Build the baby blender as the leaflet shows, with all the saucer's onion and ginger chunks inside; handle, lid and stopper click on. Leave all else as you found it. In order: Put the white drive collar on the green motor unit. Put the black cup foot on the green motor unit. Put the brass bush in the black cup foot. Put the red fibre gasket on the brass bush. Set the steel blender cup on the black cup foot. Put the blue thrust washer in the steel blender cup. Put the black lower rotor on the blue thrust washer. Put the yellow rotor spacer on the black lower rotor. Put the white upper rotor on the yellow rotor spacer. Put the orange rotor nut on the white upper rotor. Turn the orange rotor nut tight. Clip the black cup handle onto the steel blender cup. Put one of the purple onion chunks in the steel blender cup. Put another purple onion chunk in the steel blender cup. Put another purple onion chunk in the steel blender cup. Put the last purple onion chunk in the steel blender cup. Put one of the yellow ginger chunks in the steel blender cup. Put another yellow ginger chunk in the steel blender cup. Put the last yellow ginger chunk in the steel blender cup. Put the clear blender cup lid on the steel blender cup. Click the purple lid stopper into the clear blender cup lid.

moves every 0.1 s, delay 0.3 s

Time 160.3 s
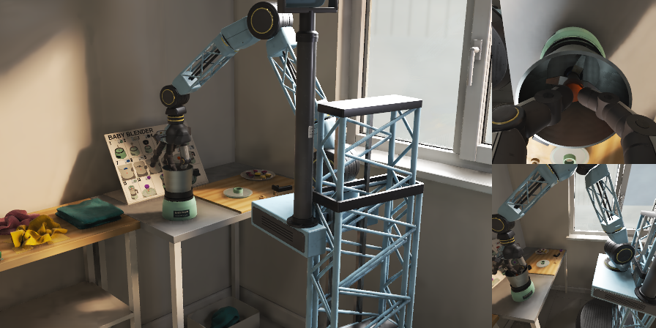C516 R434649765500600500443499582004t500487676i530613666m500514678r470613667e517514717

R502503500500541500500
R502503500500538500500e497501498
R502503500500537499500e499501502
R502503500500537499500
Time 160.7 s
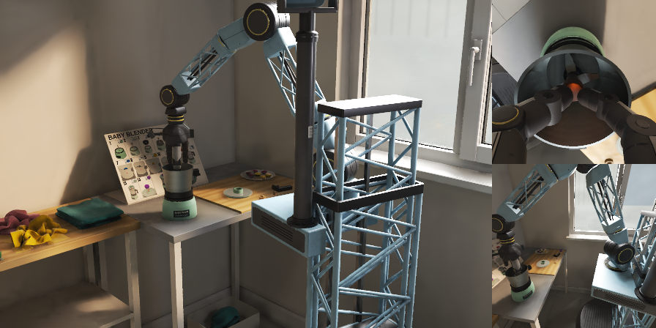C516 R434649766499600500504500600004t500487676i530613666m500514678r470613667e514514713

R501503500500537500500e499501501
R501503499500537500500
R501503499499537500500e499500502
R501503499499537500500e500500503
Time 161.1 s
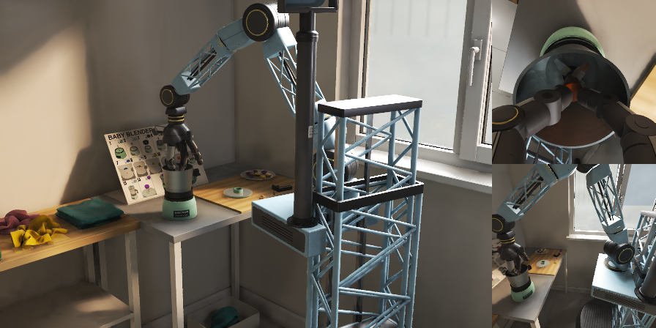C516 R434649766500600501561500579004t500486676i530613666m500513678r470613667e514514713

R501503499500537500500e501500503
R501503499500537500500
R501503499500537500500e499501501
R500503499500537500500
